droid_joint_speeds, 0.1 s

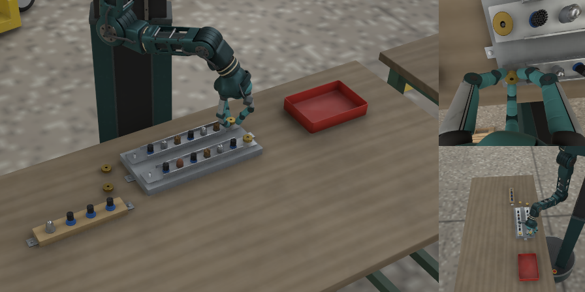R joints -61 -12 114 13 -64 160, 203 267 46, 0 0 -100, -19 -98 0, 22, tips 0 -19 153, 16 9 153, -18 10 153. Torso joints 813. Base. Camera 1784 60 1229, -77 9 -63, 8 100 4

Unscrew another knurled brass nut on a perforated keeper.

[0.43, 0.24, -0.21, 1.17, -0.93, -2.10, 0.97, 0.000, 0.034, -0.018, -0.050, -0.030, -0.028, 0.054, -0.026, -0.024, 0.000, 0.000, 0.000, 0.00]
